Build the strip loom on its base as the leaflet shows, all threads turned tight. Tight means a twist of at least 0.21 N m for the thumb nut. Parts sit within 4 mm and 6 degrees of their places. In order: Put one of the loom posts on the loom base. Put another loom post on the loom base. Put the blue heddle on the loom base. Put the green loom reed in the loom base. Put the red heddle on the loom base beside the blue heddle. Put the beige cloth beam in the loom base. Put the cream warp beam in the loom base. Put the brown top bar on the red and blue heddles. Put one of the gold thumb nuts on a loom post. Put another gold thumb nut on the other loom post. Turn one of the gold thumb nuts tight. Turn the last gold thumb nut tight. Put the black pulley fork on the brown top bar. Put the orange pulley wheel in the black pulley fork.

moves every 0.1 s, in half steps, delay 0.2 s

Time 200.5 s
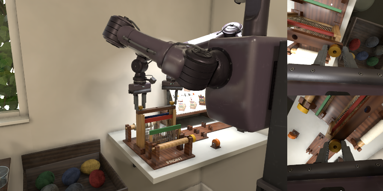C512 R539573533500600500403500525029e609480516 L495573508500600500424501434028e479484437

hold
hold
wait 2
R503502499500548500500 L503500499500548500500e510488507
R503502499500596500500 L503500499500598500500
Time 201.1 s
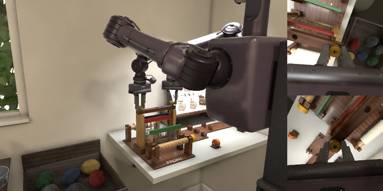C512 R539573533500600500403500525029e609480516 L495573508500600500424500434028e479484437

R503502499501614503500 L503500499500616500500
R503502499501616503500e499514506 L503502499499616502500e518478508
R503502499500614500500e496504500 L503500499499616502500e512488507
R502502496500614500500e496506500 L501500498500616500500
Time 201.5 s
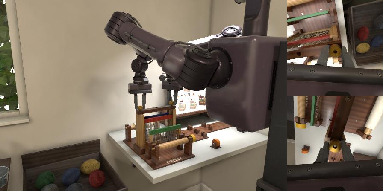C512 R539574533500600500441500581029e610484519 L495573508500600500400500499028e482479437

R501502498500616500500e496502498 L501502498500616500500e503502503
R503502499500616500500e496504500 L501502498500618500500e498508504
R503502499502614501500e497506501 L501500498500616500500
R503502499502614501500e496500498 L501502498500616500500e500504504
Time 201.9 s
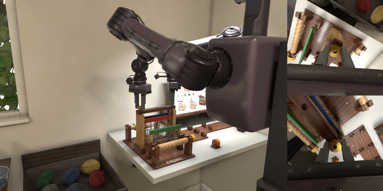C512 R539574533500600500525500597029e610484519 L495573508500600500437500578028e483479437

R502502501500614500500e496504500 L503502499499616502500
R502502501500616500500e494504499 L503502499499616502500e501506507
R504502500500614500500e494500498 L503502499500616500500e496510505
R503502499500614500500e496506500 L501500498500616500500e500506504
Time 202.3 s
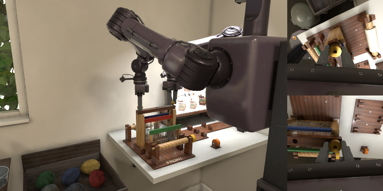C512 R538574533500600500590500543029e610484519 L495573508500600500521500598028e483478438

R503502499501614498500e494506499 L501500498500616500500e500504504
R504502500501614498500e493500497 L501500498500616500500
R504502500500614500500e496504500 L501500498500616500500e502504505
R504500500500614500500e494504499 L503500499500616500500e496514505
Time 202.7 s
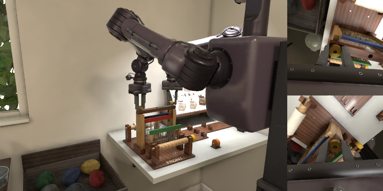C512 R538574533500600500591500458029e610484519 L495573508500600500589500545028e483478437

R504500500500614500500e493506501 L503500499500616500500
R504500500500616500500e494504499 L501500498502618501500e500502504
R504500500500616500500e493500497 L502500496502618501500e499508506
R503500499501614498500e494506499 L501500498499616502500e501506507
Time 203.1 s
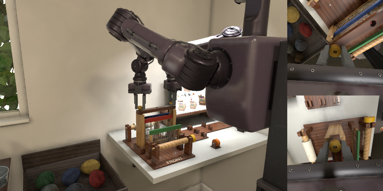C512 R538574533500600500525500403029e610484519 L495573508500600500591500458028e483478437

R503500499501614498500e494504499 L501500498499616502500
R503500499502614501500 L501500498499616502500e504500506
R503500499502614501500 L503500499501616503500
R503500499500606500500e496516505 L503498499499608502500
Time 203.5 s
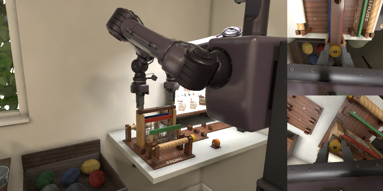C512 R539574533500600500442500419029e610485519 L494574508500600500524500403027e483478437

R503500499500566500500 L503498499499568502500
hold
hold
hold
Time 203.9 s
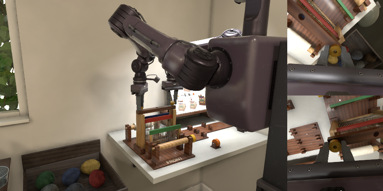C512 R539574533500600500405500468029e610487520 L495574508500600500462500407027e485476437

R503500499500500500510 L501498498500500500510
R503500499500500500508
hold
hold
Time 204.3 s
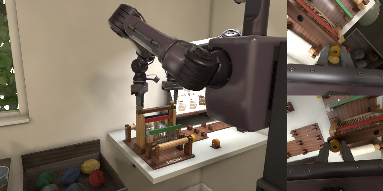C512 R538574533500600500405500468029e610487520 L495574508500600500462500408027e485476437

hold
hold
R503498497502476501500 L503500499500474500500
R503498497502430501500e491484490 L503500499500430500500
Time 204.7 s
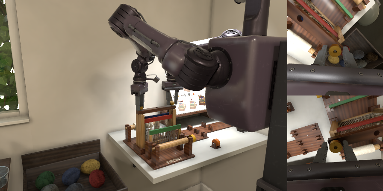C512 R539574533500600500405500468037e610487520 L494574508500600500462500408037e485476437

R503498499500400500500 L502500496500400500500
R501498498500392500500 L501498498502392501500
R501498498500390500500e486476483 L501498498502390501500
R503498499501390498500 L503498499500390500500
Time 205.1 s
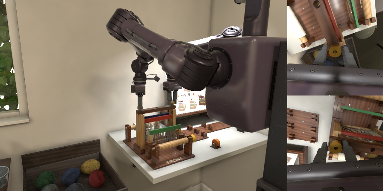C512 R539574533500600500445500416037e610483518 L495574508500600500528500404037e482480437

R503498499500390500500 L503498499500392500500
R503500497500390500500e488476482 L503500497500390500500e499508506
R503498497500392500500 L502500496500390500500
R503498499500392500500e492496494 L503498499500392500500e501504507
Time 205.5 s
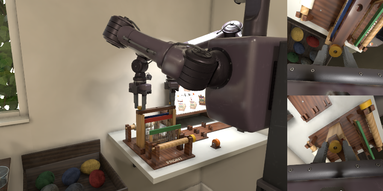C512 R539574533500600500527500404037e608476514 L494574508500600500590500457037e479484437

R503500499500390500500e495506502 L503498499500390500500e506500507
R503500499500390500500e495506502 L503498499500390500500e504500506
R503498499500390500500e496506500 L503498499500390500500e503500503
R503498499500390500500e494502498 L503498499500390500500e504502506
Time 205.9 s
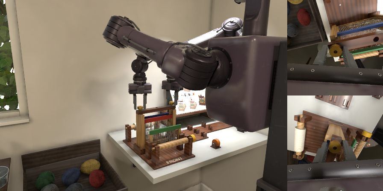C512 R539574533500600500590500456037e608475513 L494574508500600500592500539037e479484437

R503498497502390501500e494502498 L503498497500390500500e504500506
R502498496502392501500e497506503 L503498497500390500500e502502505
R503498499500392500500e495506502 L503498499500390500500e502502505
R503500499500390500500e492502499 L501500498500390500500
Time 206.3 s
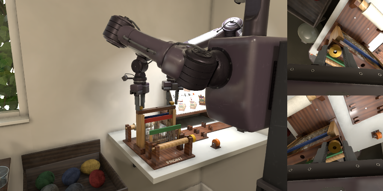C512 R539574533500600501593500538037e608475513 L495573508500600500532500595037e479484437

R503500499500390500500e492502499 L501500498500390500500e504502506
R503498499500390500500e494506499 L503498499500392500500
R503498499500390500500e495508502 L503496499500392500500e506498507
R503498499500390500500e494504499 L503500497500390500500e504500506
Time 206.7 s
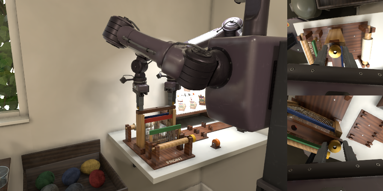C512 R539574533500600500533500594037e608475513 L494574508500600500450500587037e479485437

R503498499500390500500e494502499 L503498499500390500500e506498507
R503500497500390500500e494504499 L502500496500390500500
R503500497500390500500e495506502 L503498499500390500500e504500506
R503498499500390500500e492502499 L503500499500390500500
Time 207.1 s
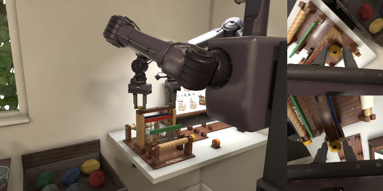C512 R539574533500600500451500587037e608475513 L494574508500600500402500520037e479485437

R503498499500416500500 L503496499500416500500
R503498499500460500500 L502498496500460500500
L501498498
hold
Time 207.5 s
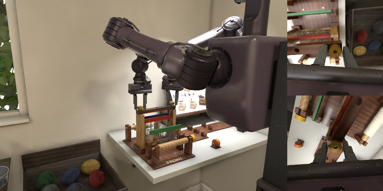C512 R539574533500600500410500544037e607474512 L494573508500600500408500461037e479486437

R503500499
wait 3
R501500498 L505498498
hold
hold
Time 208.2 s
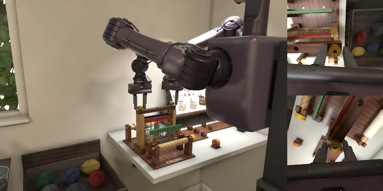C512 R539574533500600500410500544037e607474512 L495574508500600500408500462037e479486437

hold
R503498497500500500492 L501500498500500500492
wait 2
L503498499
R503500499500500500492
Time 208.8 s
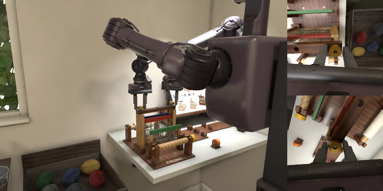C512 R538574533500600500410500544036e607474512 L495574508500600500408500462037e479486437

L503498499500500500492
R503500499502500501492
hold
R503500499500526500500 L503498497500526500500
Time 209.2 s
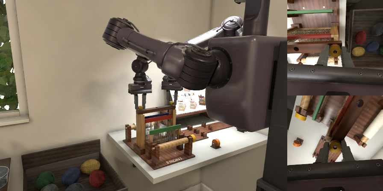C512 R538574533500600500410500544029e607474512 L495574508500600500408500462027e479486438

R503500499500572500500 L503498497500570500492e511484505
R503500499499602502500 L503498499500600500500
R504500500499610502500 L503498499500610500500
R503500499500610500500 L503498499500612500500e517478505
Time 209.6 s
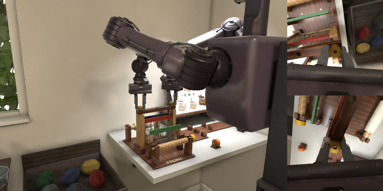C512 R538574533500600500432500573029e608477515 L495574508500600500400500496027e480483437

R503500499502610501500 L503498497500612500500
R503500499502610501500 L503498497500610500500e510490507
R503500499500612500500e497516507 L503498499500610500500
R503500499500612500500e495510502 L501498498500612500500e503504508
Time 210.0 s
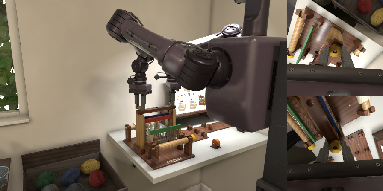C512 R539574533500600500510500599029e610484519 L495574508500600500432500573027e483479437

R503500497502610501500e494504499 L503498497502612501500
R503500499502610501500e493500497 L501498498502610501500e500506504
R503500499500612500500e492504499 L503498499500612500500e499512508
R503500499500612500500e492504499 L503498499500610500500
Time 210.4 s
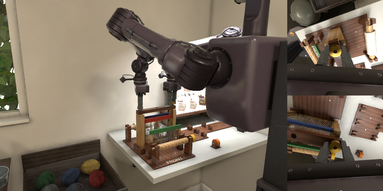C512 R538574533500600500587500549029e610484519 L495574508500600500521500598027e483478437

R503500499500612500500e494506499 L503498499502610501500e501504507
R503500497500610500500e494504499 L503498499502612501500
R503500499500610500500e494504499 L503498499500612500500e499506506
R503500499500612500500e494504499 L503498499500612500500
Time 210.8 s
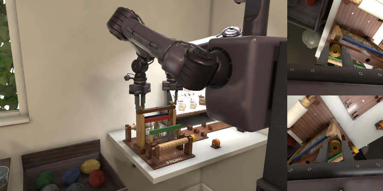C512 R539574533500600500597500475029e610484519 L495574508500600500582500558027e483478437

R503500499500612500500e493500497 L503498499502612501500e502504505
R503500499502610501500e494504499 L503498499502610501500e498508504
R503500499502612501500e496506500 L501498498500610500500e502504505
R503500499499612502500e496504500 L501498498500612500500e500506504
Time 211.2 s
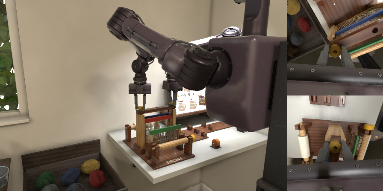C512 R539574533500600500545500411029e610484519 L495574508500600500597500476027e483478438

R503500499499612502500e496504500 L503498499500612500500
R503500499502612501500e494500498 L503498499500612500500e501504507
R503500497502610501500 L503498499500612500500
R503500499500610500500e497522507 L503498499500610500500
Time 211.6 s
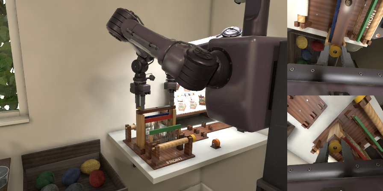C512 R538574533500600500462500408029e610484519 L495574508500600500545500411027e483478438

R503500499500612500500 L503498499500610500500
R503500499500586500500e496516505 L503498497500586500500
R503500499500540500500 L503498497500542500500
R503500497500510500500
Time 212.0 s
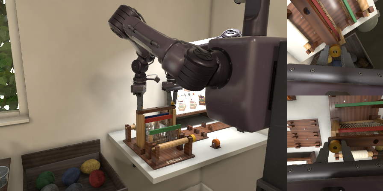C512 R538574533500600500406500465029e610488521 L495574508500600500465500406027e486475438

hold
hold
R503500499500500500510 L503498499500498500510
R503500499500500500508
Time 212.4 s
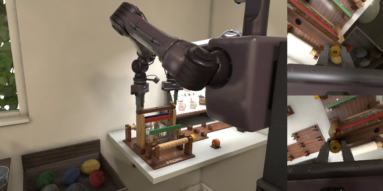C512 R538574533500600500403500475029e610488521 L495574508500600500455500411027e486474438

hold
hold
hold
hold
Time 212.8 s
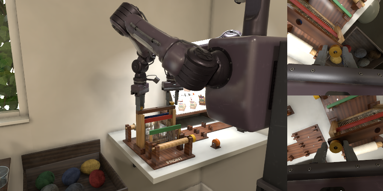C512 R539575533500600500403500475038e610488521 L495574508500600500456500410037e486474438

R503498497500474500500 L501498498500476500500
R503498497500430500500e493482491 L501498498500430500500
R501498498500400500500 L503500497500400500500
R501498498500392500500 L503500497500392500500
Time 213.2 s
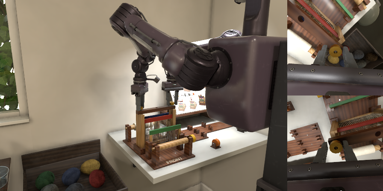C512 R539575533500600500413500451037e610486520 L495574508500600500480500402037e485476438

R501498498500392500500e489478484 L501498498502390501500
R503498499500390500500 L501498498502390501500
R503498497500390500500e488474482 L503500497500392500500
R503498497500390500500 L503498499500390500500
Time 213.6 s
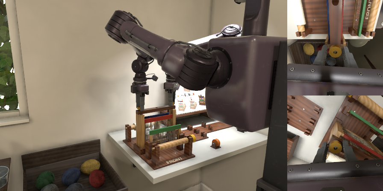C512 R538574533500600500478500402037e609480517 L495574508500600500559500419037e481482437

R503498499500390500500 L503498499500390500500e498512506
R503500499500390500500e491492490 L502500496500390500500e502504505
R503498499500392500500e496504500 L503498499500392500500e502506505
R503498499500392500500e497508503 L503498499500392500500e502502505
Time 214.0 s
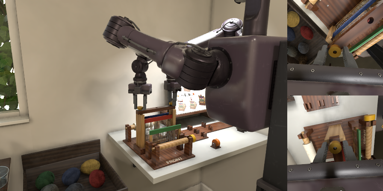C512 R538574533500600500559500419037e607475513 L495574508500600500600500491037e479484437

R503500499500390500500 L503498499500390500500e502502505
R503500499500390500500e494500498 L503498499500390500500e505500504
R502498496500390500500e498510504 L502498496500390500500e502502505
R503498499500390500500e498510506 L503498499500390500500e504500506
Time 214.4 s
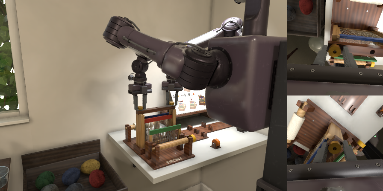C512 R538574533500600500600500500037e607475513 L495574508500600500566500576037e479484438

R503498499500390500500e496504500 L503500499500390500500e504502506
R503500499500392500500e494502498 L503498499500390500500e504500506
R503498499500390500500e496504500 L503498497500390500500
R503498499500390500500e497506503 L503498497500390500500e504502506
